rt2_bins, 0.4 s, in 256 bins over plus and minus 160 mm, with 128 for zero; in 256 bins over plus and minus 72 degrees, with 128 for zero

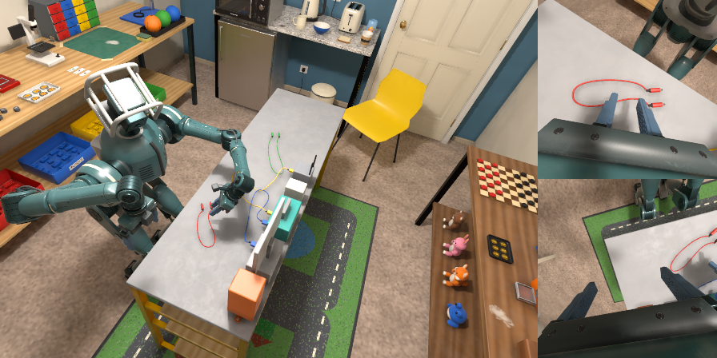R 339 -340 262, 0 0 -100, 0 100 0, 110. L 426 -43 95, -54 -23 -81, -38 92 -1, 34. Base. Camera 845 -765 1160, -19 67 -72, 92 38 11

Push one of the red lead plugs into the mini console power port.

0 128 128 128 128 128 128 0 104 140 126 128 128 73 177 128 128 128
